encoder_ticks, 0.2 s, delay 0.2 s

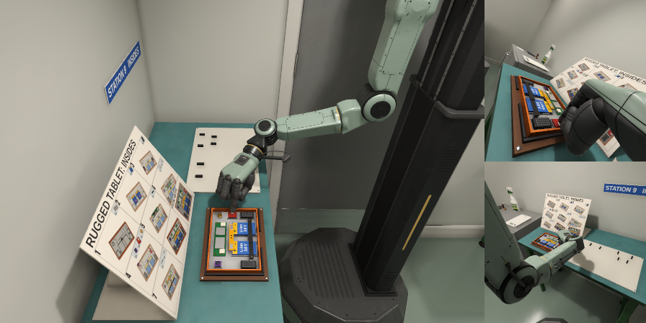R joints 1 -4 81 68 -53 -82, 516 183 32, 22 41 -89, 58 68 45, 0, tips 28 52 97, 23 57 149, 8 52 90, -14 48 80. Torso joints 792. Camera 526 906 761, -4 -79 -61, -100 3 3
2060,1999,2970,2818,1440,1115,0,28,52,97,23,57,149,8,52,90,-14,48,80,792

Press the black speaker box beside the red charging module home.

2061,2008,2937,2833,1447,1089,0,28,53,97,23,58,149,8,52,89,-13,48,80,792
